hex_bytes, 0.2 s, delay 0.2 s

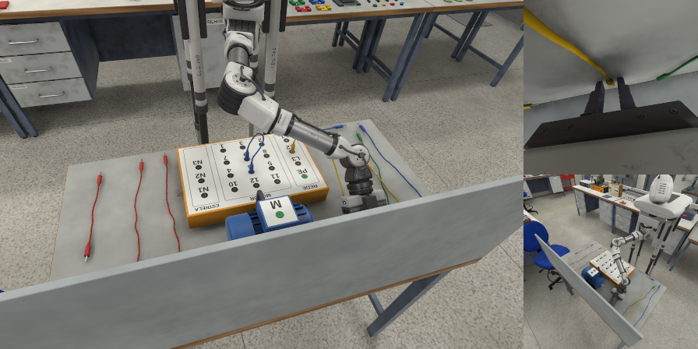R 334 730 444, 23 64 -73, 96 -1 29, 24. Base. Camera 746, 4 74 67, 100 -5 0

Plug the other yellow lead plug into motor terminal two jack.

8038017FB800800800FFF800800800
